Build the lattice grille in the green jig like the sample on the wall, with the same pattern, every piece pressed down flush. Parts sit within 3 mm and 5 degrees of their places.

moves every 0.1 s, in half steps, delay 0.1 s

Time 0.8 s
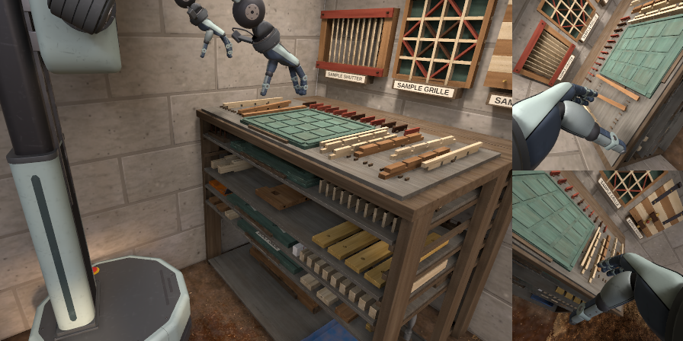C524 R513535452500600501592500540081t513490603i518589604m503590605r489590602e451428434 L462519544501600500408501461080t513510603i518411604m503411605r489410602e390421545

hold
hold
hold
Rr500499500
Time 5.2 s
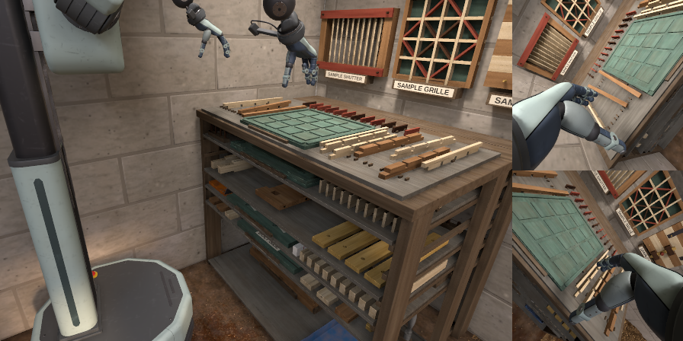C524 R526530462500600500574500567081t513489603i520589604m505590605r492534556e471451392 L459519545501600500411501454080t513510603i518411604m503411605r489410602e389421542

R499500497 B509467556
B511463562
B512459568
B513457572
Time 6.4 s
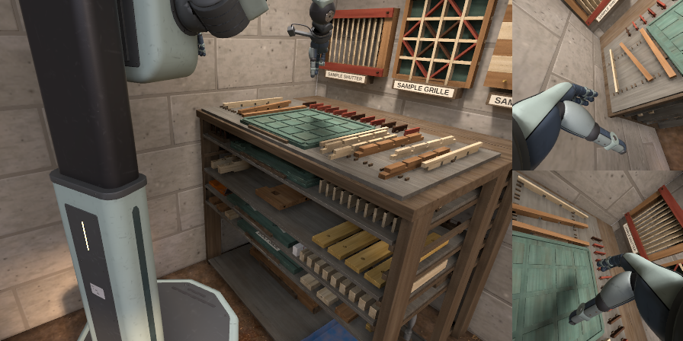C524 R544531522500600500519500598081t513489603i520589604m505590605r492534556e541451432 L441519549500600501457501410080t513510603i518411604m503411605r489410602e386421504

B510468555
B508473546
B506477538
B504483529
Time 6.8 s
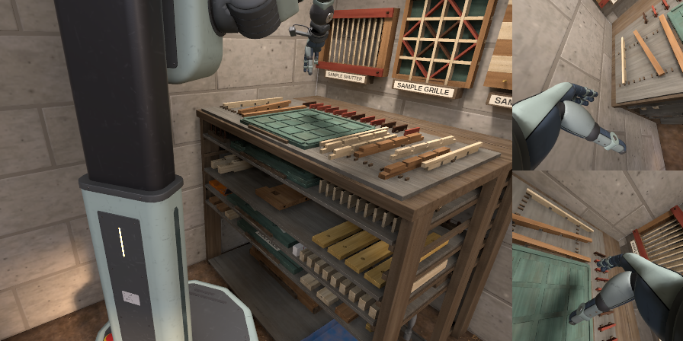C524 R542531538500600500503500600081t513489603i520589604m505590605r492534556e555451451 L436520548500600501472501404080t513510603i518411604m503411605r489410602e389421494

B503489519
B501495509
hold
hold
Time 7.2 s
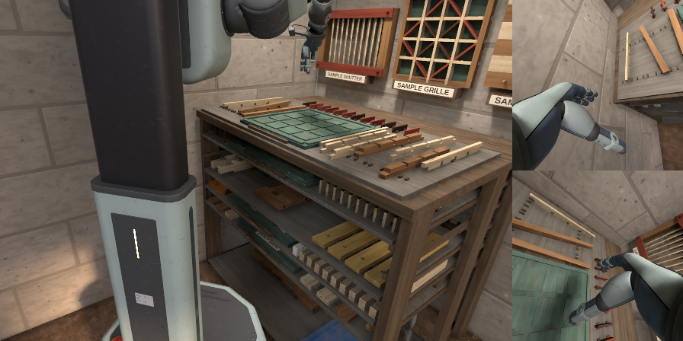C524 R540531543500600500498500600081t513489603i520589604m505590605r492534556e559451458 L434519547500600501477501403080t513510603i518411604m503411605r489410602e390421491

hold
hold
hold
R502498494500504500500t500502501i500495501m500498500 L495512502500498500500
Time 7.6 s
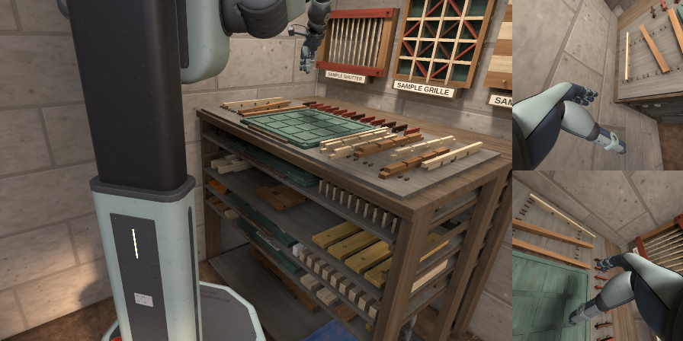C524 R540530543500600500498500600081t513489603i520589604m505590605r492534556e559451458 L434519547500600501477501403080t513510603i518411604m503411605r489410602e390421491

R506498492500506500500t500506501i500491501m500494500 L488528508500496500500
R512498487500512500500t500509501i500489501m500491500 L482546512503494499500
R518498482500518500500t500510501i500490500m500490500 L479558515503492499500
R527498476501524498500t500510500i500490500m500489500 L476574516502490501500
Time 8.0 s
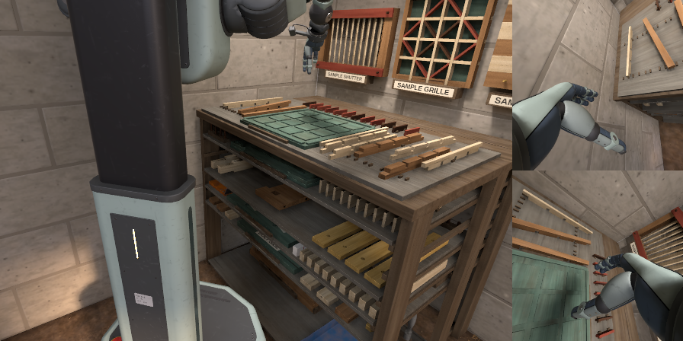C524 R543530541500600500505500600071t513497605i520578606m505582605r492534556e559451456 L432527550500600502480502402080t513510603i518411604m503411605r489410602e392424496

R534498471501530498500t500510500i500490500m500489500 L472586515502490501500
R540498467500536500500t500511500i500489500m500489500 L469594511503488499500
R543498464500538500500t500511500i500489500m500489500 L467600506503486499500
R540498465500538500500t500511500i500489500m500489500 L466600499503486499500
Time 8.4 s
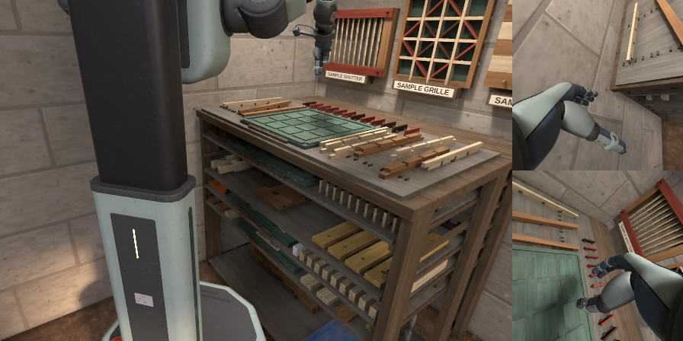C524 R551530535500600500529500596045t513509605i520565606m505568605r492534556e561451451 L426547553500600503489503401080t513510603i518411604m503411605r489410602e398434510

R540498465500538500500t500510500i500495500m500489500 L466598495504488500500
R541496463501536498500t500508500i500496500m500495500 L466598488504488502500
R543498464501536498500t500503500m500496500e504502491 L468600483502488501500
R542498465500538500500t500502499i500497499e502502494 L469598476503486499500
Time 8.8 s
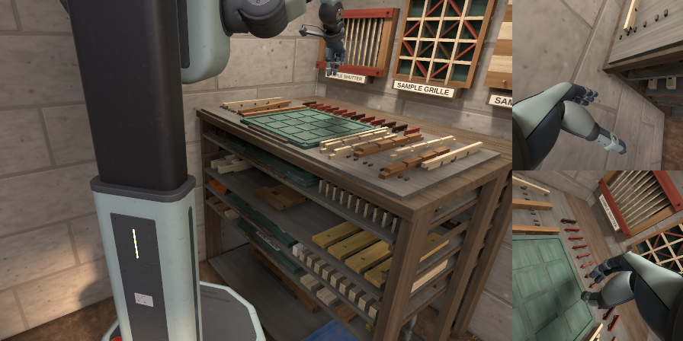C524 R560530527500600500555500584024t513521605i520557606m505558605r492534556e561450447 L419570552499600505498505400080t513510603i518411604m503411605r489410602e404453524

R543498464498538499500t501509497i500495498m500494498r500500498e499498497 L469598470503486499500
R541498463498538499500t500501500i501500500m500499500r499500500 L469596464502488501500
R540496465501538498500i500502501 L469592459502488501500e504612517
R542496465501538498500m500502501r500500501 L471592456503488499500
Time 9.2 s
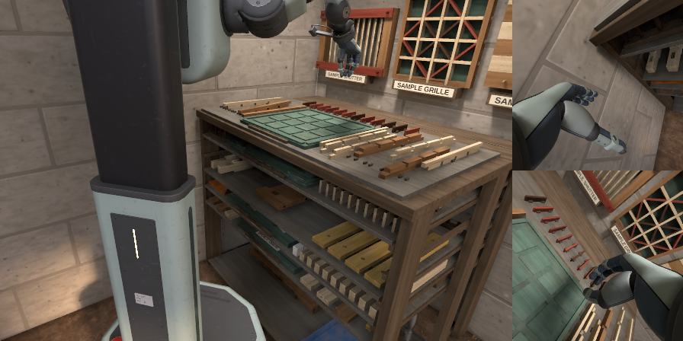C524 R570531519499600500577501564017t513525604i520554605m505554605r491534555e562451445 L412591545499600506508506401080t513510603i518411604m503411605r489410602e408476531

R540496465500536500500 L470590451504488500500
R541498463500536500500m500501500 L472588447502488501500
R543498464501538498500 L472586443502490501500
R543498464499538497500 L473584439503494499500
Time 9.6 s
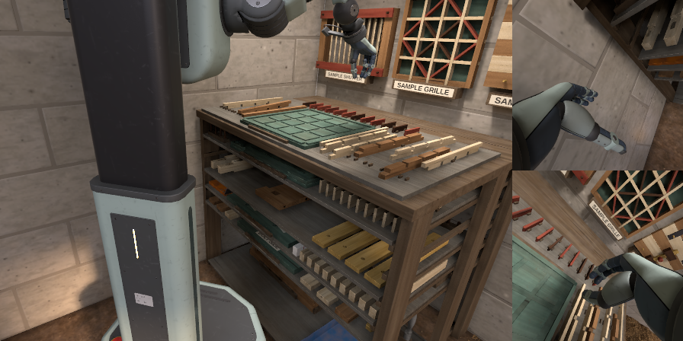C524 R580530511499600500592500540021t513522605i520556606m505556605r492534556e562450444 L406612535498600508517508402080t513510603i518411604m503411605r489410602e407502531

R540500465498538499500 L474584437501496498500
R540500465500538500500e493492512 L475582436500498500500
R540500465500538500500e490488513 L474578431
R540500465500536500500e485484520 L475574429
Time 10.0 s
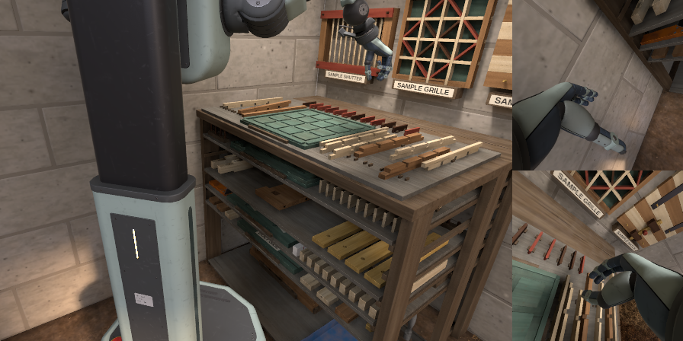C524 R590531504499600500599501511021t513522605i520556606m505556605r492534556e561449445 L400630521498600508519509402080t513510603i518411604m503411605r489410602e404524524

R541502463501536498500e487488521 L476574427
R540504465501538498500e492496520 L478574426
R540506465500538500500e491498527 L479572424
R543508464500538500500e490498529 L479568424
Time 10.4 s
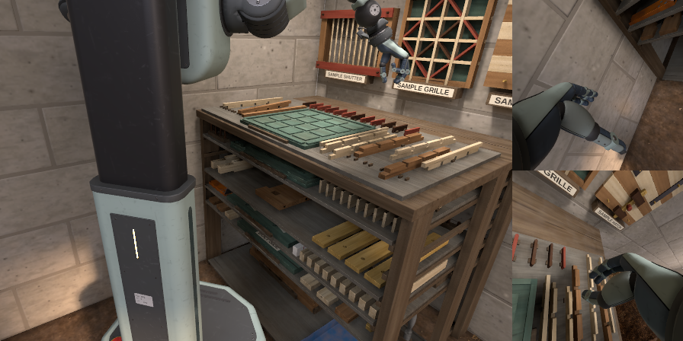C524 R599532496500600500598501483021t513522605i520556606m505556605r492534556e559447448 L395647505498600508519509402080t513510603i518411604m503411605r489410602e404542510

R541510463500538500500e491500533 L478564426
R540512465500536500500 L482556434
R540514465499536497500 L485544446
R542522465498538499500 L490536457
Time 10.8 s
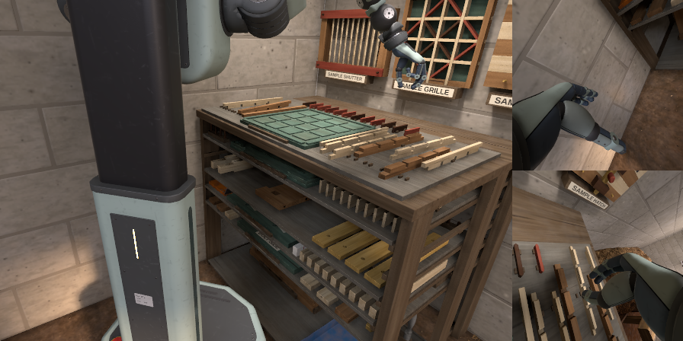C524 R609535488499600500590501456021t513522605i520556606m505556605r492534556e558447454 L391660490498600508519509402080t513510603i518411604m503411605r489410602e403554493

R542526467500536500500 L492526467
R542532467501536498500 L493514480
R540542465501538498500
R537558468500536500500
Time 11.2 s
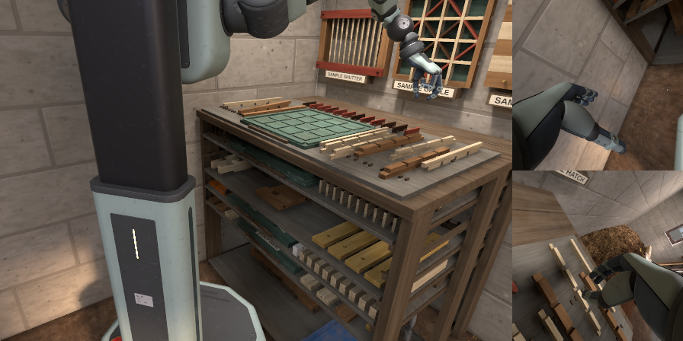C524 R619542480500600500573500432021t513522605i520556606m505556605r492534556e560455460 L390665484498600508519509402080t513510603i518411604m503411605r489410602e401558483

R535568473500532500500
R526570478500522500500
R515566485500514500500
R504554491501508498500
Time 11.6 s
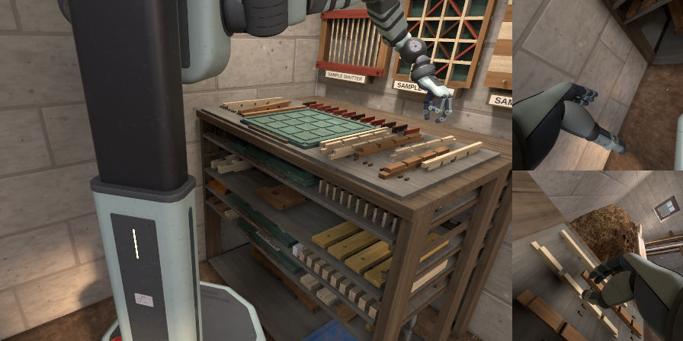C524 R626557475499600500557500418021t513522605i520556606m505556605r492534556e563471467 L390665484498600508519508402080t513510603i518411604m503411605r489410602e401558483

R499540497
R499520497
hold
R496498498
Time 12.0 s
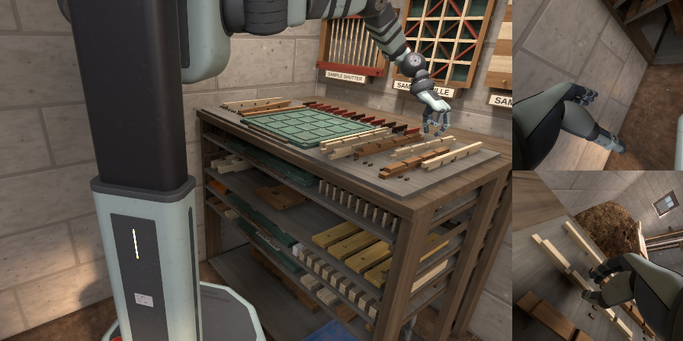C524 R627565474500600500555500416021t513522605i520556606m505556605r492534556e563479470 L390665484498600508519509402080t513510603i518411604m503411605r489410602e401558483

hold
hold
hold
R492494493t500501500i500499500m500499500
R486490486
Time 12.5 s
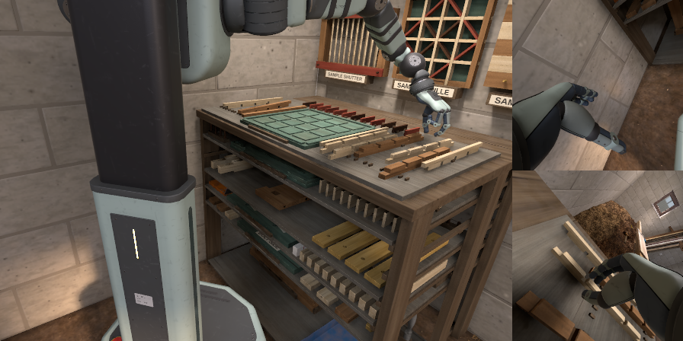C524 R627565474500600500555500416021t513522605i520556606m505556605r492534556e563479470 L390665484498600508519509402080t513510603i518411604m503411605r489410602e401558483

R476490473500502500500
R466492462t500501500
R455494451500502500500
R448496446
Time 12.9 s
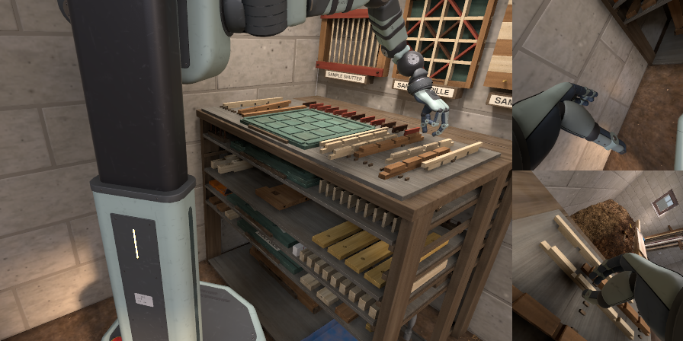C524 R622563469500600500554500416019t513523605i520555606m505555605r492534556e565473463 L390665484498600508519509402080t513510603i518411604m503411605r489410602e401558483

R451498450
R459502457e504478465
R473504472500502500500e500486485
R483504484e500494489
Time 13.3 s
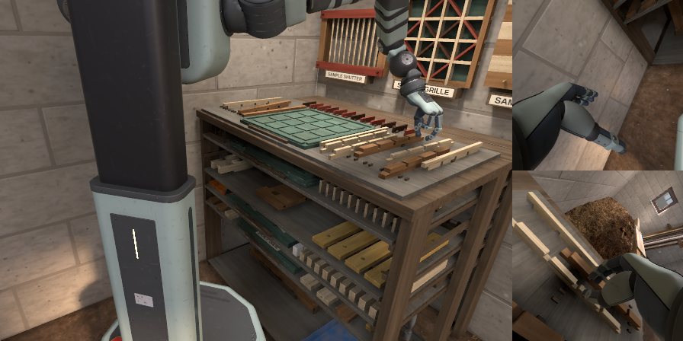C524 R612564459500600500554500416019t513524605i520555606m505555605r492534556e568467451 L390665484498600508519509402080t513510603i518411604m503411605r489410602e401558483

R490502492
hold
hold
hold
R496506498
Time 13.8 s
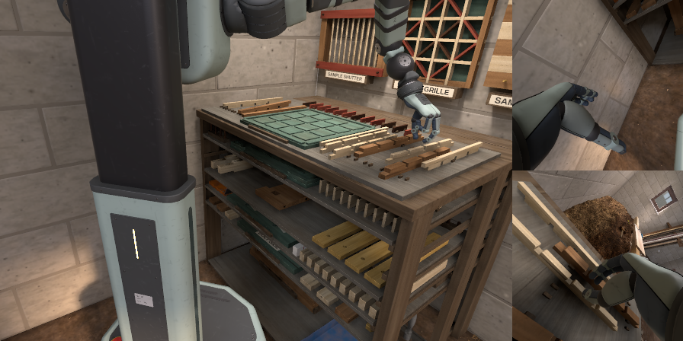C524 R610565457500600500553500415019t513524605i520555606m505555605r492534556e568466450 L390665484498600508519509402080t513510603i518411604m503411605r489410602e401558483

R496514500
R497524501
R497530501502498501500t500502500i500498500m500498500
R498526499t500505500i500494500m500495500
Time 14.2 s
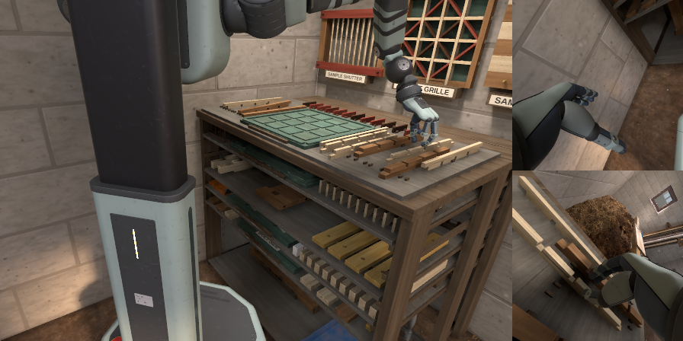C524 R610568457500600500553500415019t513524605i520555606m505555605r492534556e568468451 L390665484498600508519509402080t513510603i518411604m503411605r489410602e401558483

R499518497500500500500m500495500
R496508498t500505500i500494500m500495500
Rt500505500i500494500m500495500
Rt500501500i500499500m500495500
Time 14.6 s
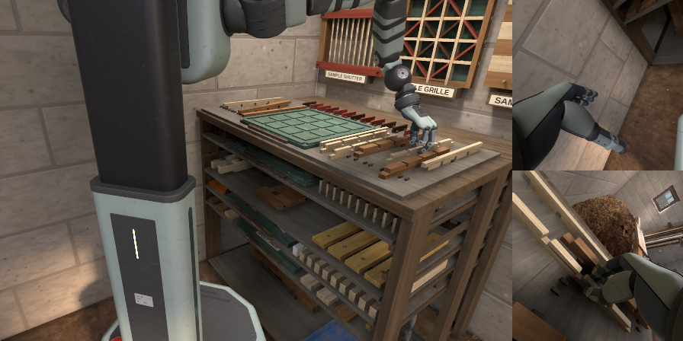C524 R610573457500600500554500416009t513528605i520549606m505550605r492534556e569471453 L390665484498600508519509402080t513510603i518411604m503411605r489410602e401558483

Rt500503499i500497499m500498499
Rt500509497i499495498m500497498r500500498
Rt501514495i499493497m499496497
R498496499t501514495m499495497r500500497
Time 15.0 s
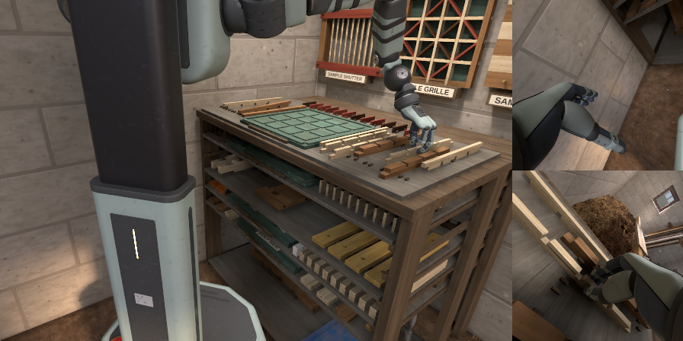C524 R610573457500600500554500416006t513529605i520548606m506548605r492534555e569471453 L390665484498600508519509402080t513510603i518411604m503411605r489410602e401558483

R499484497t501514495i498492497m499494497
R499470497r500500498
R497454497r500500498
R496440498r500500498
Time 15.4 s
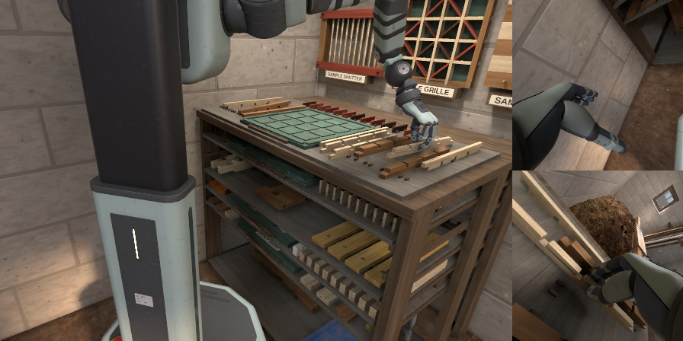C524 R610568457500600500554500416005t512530604i520548606m505548605r492534552e568469452 L390665484498600508519509402080t513510603i518411604m503411605r489410602e401558483

R489430506500492500500e482444491
R476428516502484501500r500500498e476436495
R463446528502476501500
R453470537503468503500
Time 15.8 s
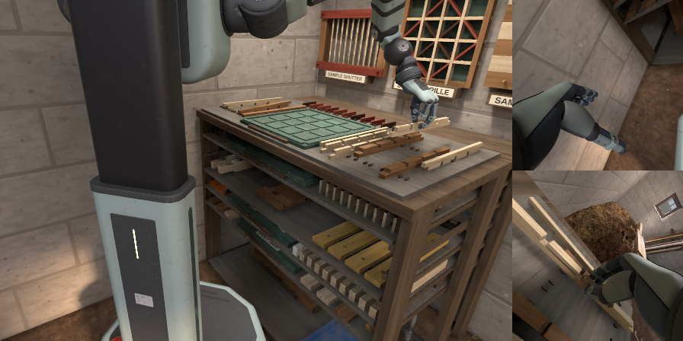C524 R607554460499600501561502421005t512530604i520548606m505548605r492534550e565458448 L389665484498600508519509402080t513510603i518411604m503411605r489410602e401558483

R448486542502464505500r500501498
R449492544503464503500
R449496546503464503500 L500500500
R447498545502464505500
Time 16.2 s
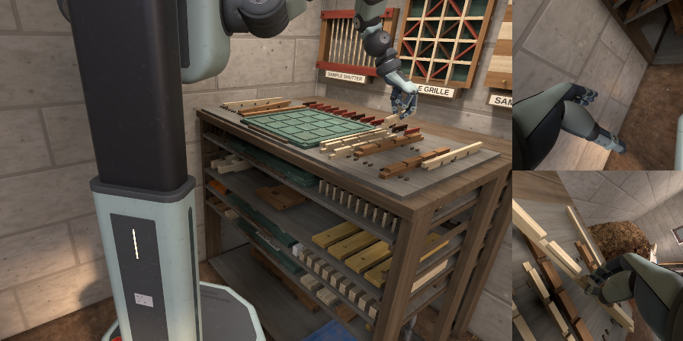C524 R596552470496600502580505440005t512530604i520548606m505548605r492535548e562451448 L390665484498600508519509402080t513510603i518411604m503411605r489410602e401558483

R448500543502464505500r500501499
R448498542502464505500
R448498543502464505500
R449498544502464505500
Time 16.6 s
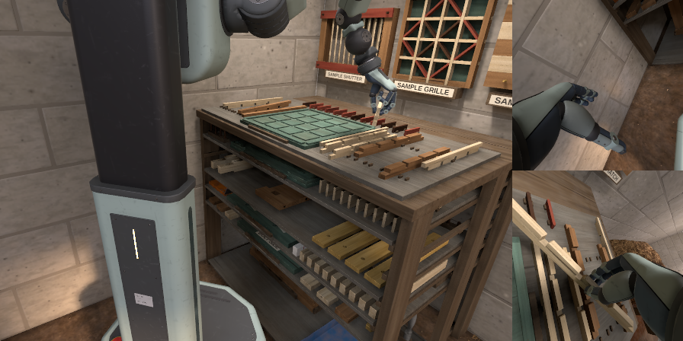C524 R584552480491600502593509465005t512530604i520548606m505548605r492536547e559448451 L390665484498600508519509402080t513510603i518411604m503411605r489410602e401558483

R449498544500464504500e491496516
R448498543500466504500
R448498543500464504500
R449498544500464504500
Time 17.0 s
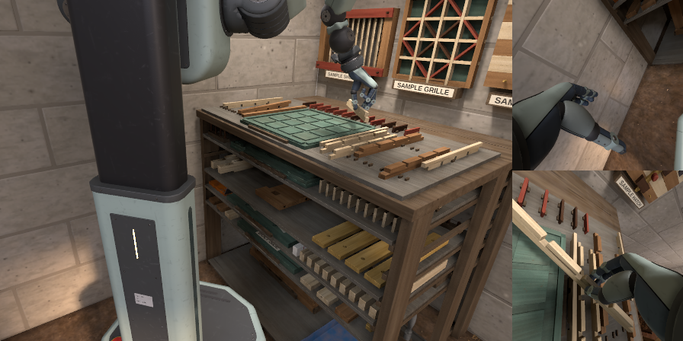C524 R573552491488599500599512491005t512530604i520548606m505548605r492536547e557447455 L390665484498600508519509402080t513510603i518411604m503411605r489410602e401558483

R449498544500464504500
R448498543500464506500
R448498543498464506500
R448500543498464504500
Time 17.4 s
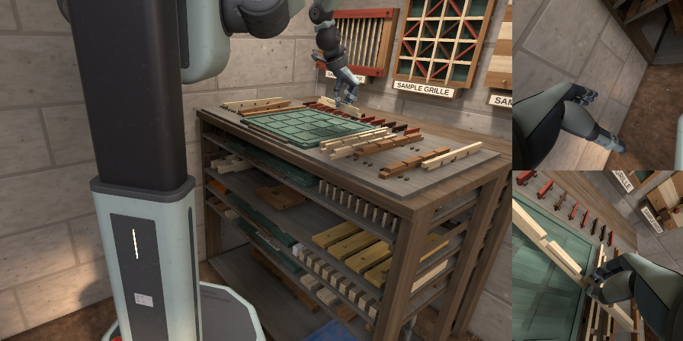C524 R562551501485599495597516519005t512530604i520548606m505548605r492536547e554445460 L390665484498600508519509402080t513510603i518411604m503411605r489410602e401558483

R447504545498464504500
R449508546498464506500
R452516543498468504500
R457526536498470504500
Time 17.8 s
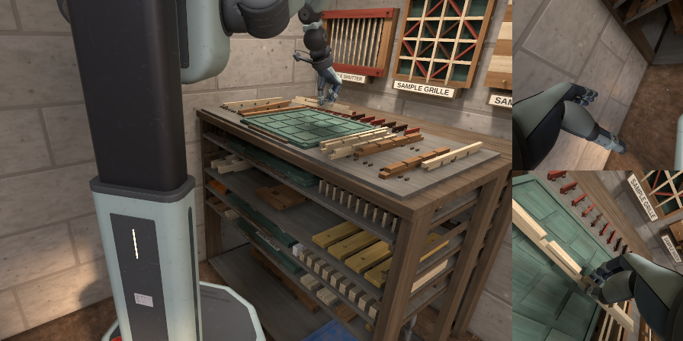C524 R551553511484598489588519544005t512530604i520548606m505548605r492536547e550445467 L390665484498600508519509402080t513510603i518411604m503411605r489410602e401558483

R468538526498478504500
R481544514501488503500
R491536505
R497524501
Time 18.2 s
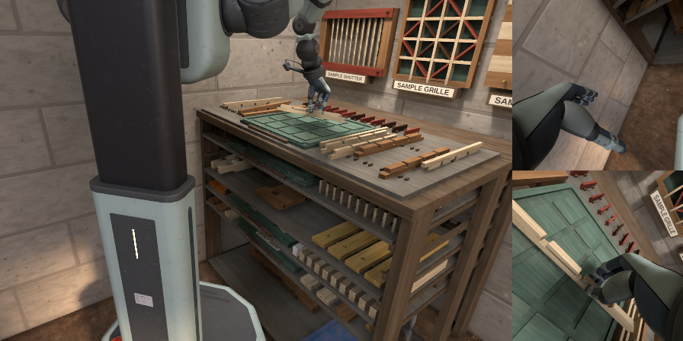C524 R545562516484598486580521556005t512530604i520548606m505548605r492536547e548451475 L390665484498600508519509402080t513510603i518411604m503411605r489410602e401558483

R499510497
R499502497
hold
hold
R501506503502502501500
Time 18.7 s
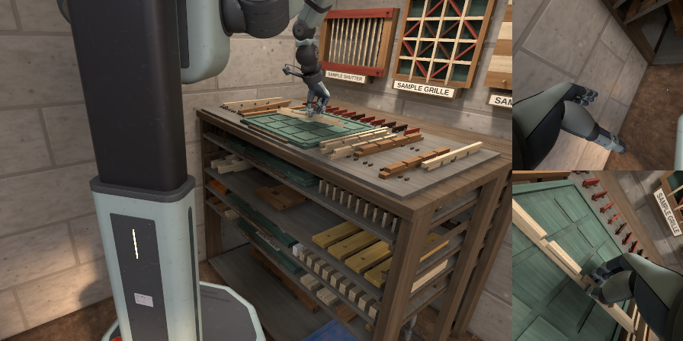C524 R545564516484598487580521556005t512530604i520548606m505548605r492536547e548453477 L390665484498600508519509402080t513510603i518411604m503411605r489410602e401558483

R502512505504502500500
R501512503e507516505
R500510500
R497508501500502500500
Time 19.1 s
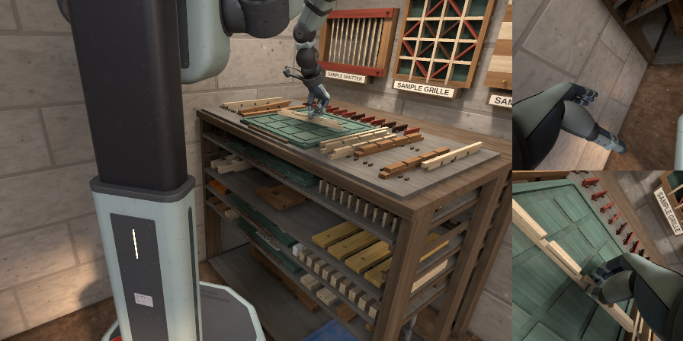C524 R546567517484598488581520555005t512530604i520548606m505548605r492536547e549455478 L390665484498600508519509402080t513510603i518411604m503411605r489410602e401558483

R495504502
R497504503502500501500
R501504503
R504504502
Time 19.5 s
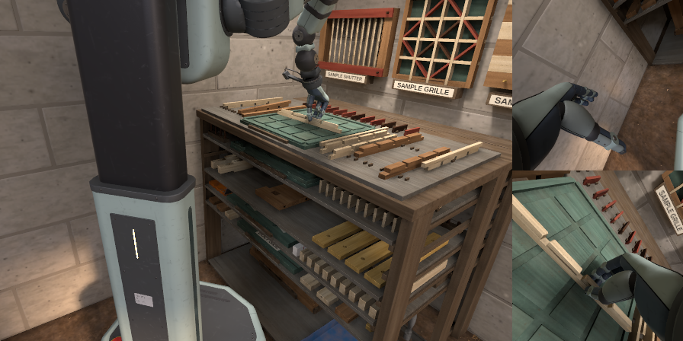C524 R546568518483598489581520555005t512530604i520548606m505548605r492536547e549457479 L390665484498600508519509402080t513510603i518411604m503411605r489410602e401558483

R506502502502500501500
R506500502505500498500
R502500501507500492500
R497502497510500487500
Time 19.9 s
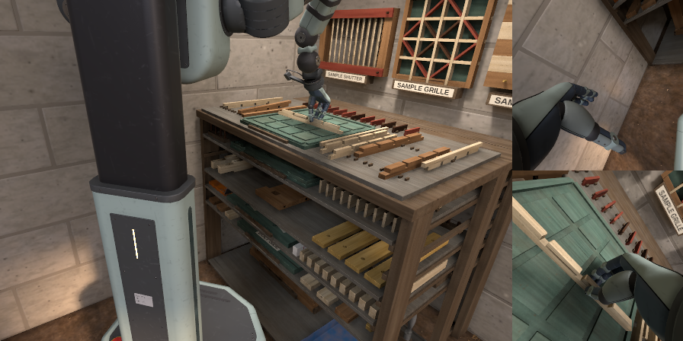C524 R547569519484598491581519555005t512530604i520548606m505548605r492536547e550458478 L390665484498600508519509402080t513510603i518411604m503411605r489410602e401558483

R494500493514500482500t503513496i499491497r500501500
R492500493512500481500
R492502494511498485500
hold
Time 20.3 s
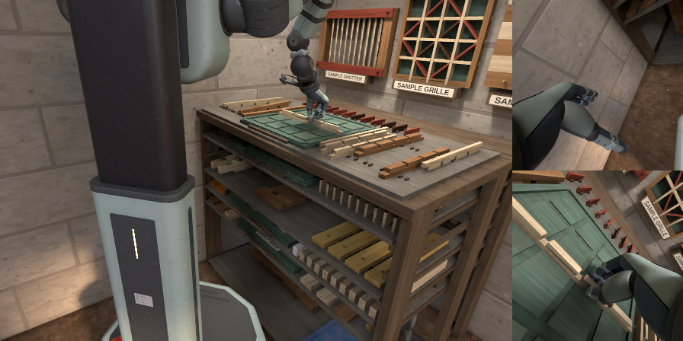C524 R547569518496600499583504556005t513529605i520547606m505548605r492536547e545459484 L390665484498600508519509402080t513510603i518411604m503411605r489410602e401558483

hold
R499502497500500500500
hold
R499500497
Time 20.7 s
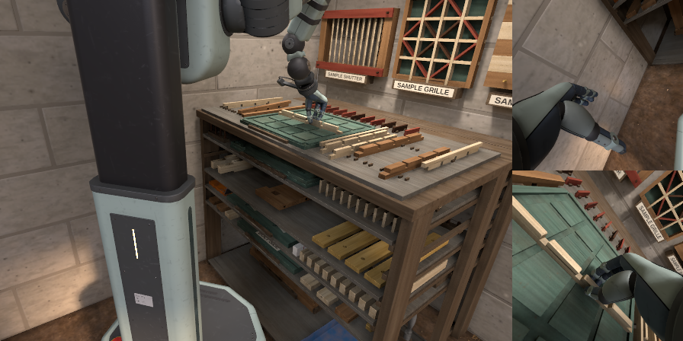C524 R546570518499600502582500557005t513529605i521547606m505547605r492537547e544459486 L390665484498600508519509402080t513510603i518411604m503411605r489410602e401558483

R498498499
R498494499t501511497i498494498m500496499
Rt500504499i499498499m500499499
Rt500499500i501500500m500500499
Ri500501500m500501500
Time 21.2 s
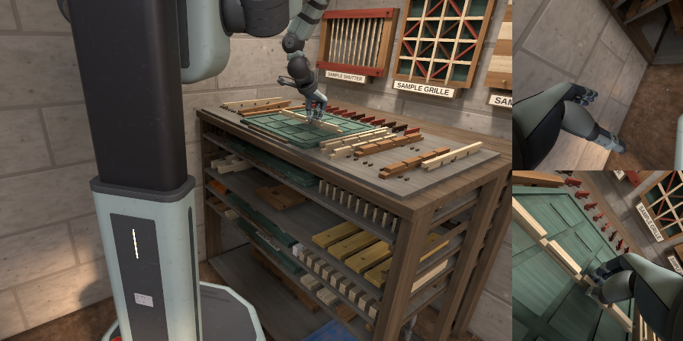C524 R546569518499600502582500557006t513529605i520547606m505548605r492537547e544459485 L390665484498600508519509402080t513510603i518411604m503411605r489410602e401558483

Ri500501500m500501500
Rt501500500i500501500m500501500
Rt500497500i500503500m500503500
Rt500493499i500508499m500506500r500499502
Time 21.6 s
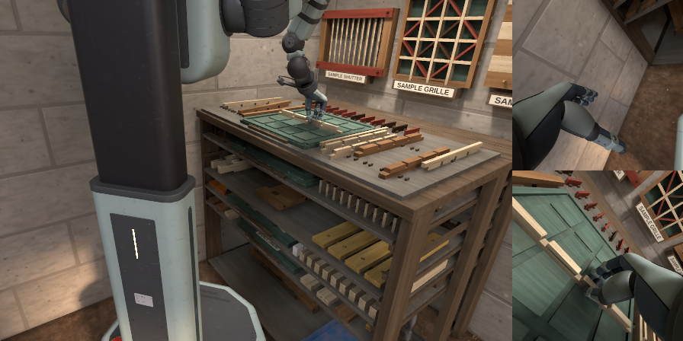C524 R546569518499600502582500557009t513527605i521549606m505549605r492537547e544459485 L390665484498600508519509402080t513510603i518411604m503411605r489410602e401558483

Rm500506500r500498505
Rt500497500m500505500r500498505
Rr500498505
Ri499500500r500499504
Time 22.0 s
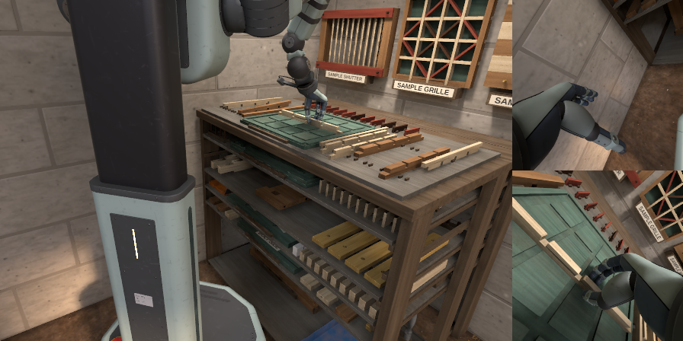C524 R546569518499600502582500557022t513521604i521556605m505556605r492535551e544459485 L390665484498600508519509402080t513510603i518411604m503411605r489410602e401558483

R498496499r500500503
R499488497
R501478498
R502464494501504498500
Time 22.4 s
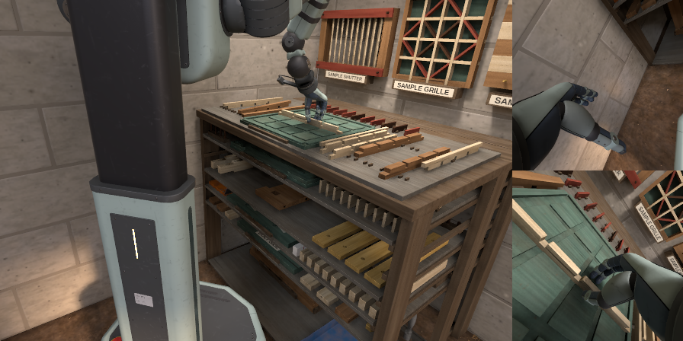C524 R546568518499600502582500557023t513522605i520556605m505557605r492534555e544458485 L390665484498600508519509402080t513510603i518411604m503411605r489410602e401558483

R506454490501508498500
R518462483500516500500
R532474474500526500500
R541484469500532500500
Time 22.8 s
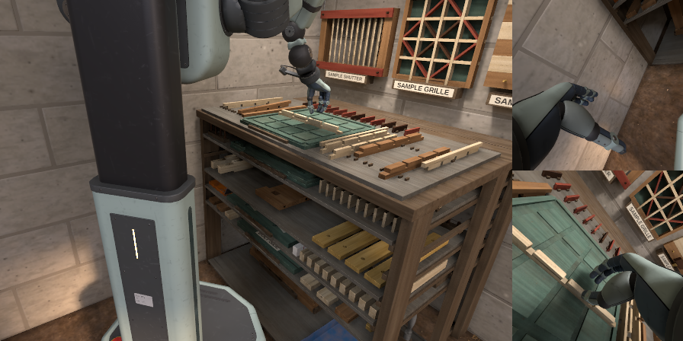C524 R548560516499600502586499551022t513522605i520556605m505557605r492534555e544451480 L389665484498600508519509402080t513510603i518411604m503411605r489410602e401558483

R543490468498534499500e515500485
R544494466498536499500e516504487
R542496465500536500500
R542498465500536500500
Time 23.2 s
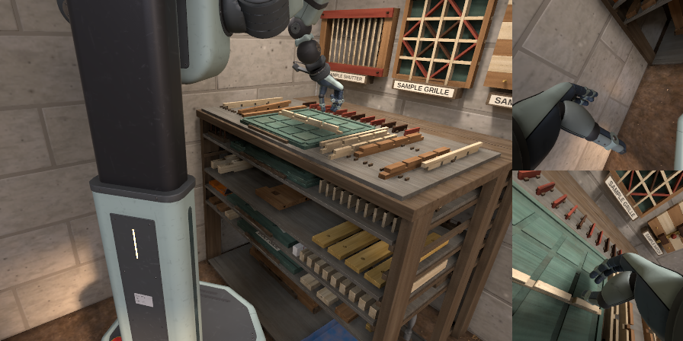C524 R558558510500600501596500528022t513522605i520556605m505557605r492534555e547451477 L390665484498600508519509402080t513510603i518411604m503411605r489410602e401558483

R542500465500536500500
R544498466500534500500
R544498466500534500500
R542498467500534500500
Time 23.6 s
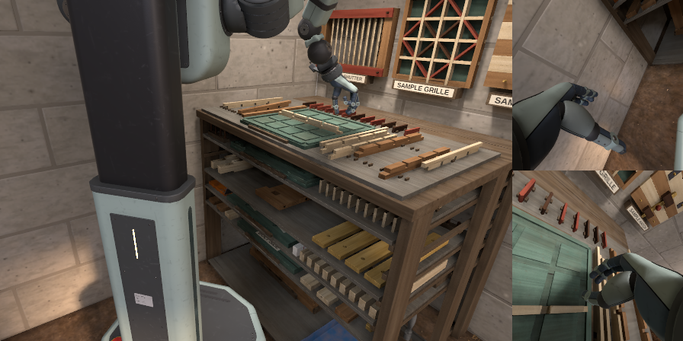C524 R568558502499600501600500501022t513522605i520556605m505557605r492534555e550451473 L390665484498600508519509402080t513510603i518411604m503411605r489410602e401558483

R542498467499536497500
R542498465499536497500
R542498465500534500500
R542498465500534500500
